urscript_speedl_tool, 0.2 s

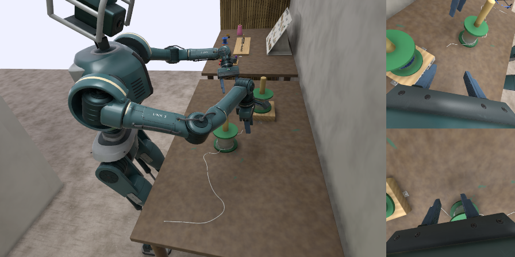R 193 653 812, 15 99 -1, -36 5 -93, 48. L 145 614 1087, 7 74 -67, -99 -1 -11, 65. Base. Camera 765, -6 62 78, 100 9 0

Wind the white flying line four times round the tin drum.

speedl(in_tool([0.036, 0.192, -0.075, 0.00, 0.18, -0.08]), a=5) # right
rq_move(144) # right
speedl(in_tool([0.000, 0.000, 0.000, 0.00, 0.00, 0.00]), a=5) # left
rq_move(103) # left
set_base([0.000, 0.000, 0.00])
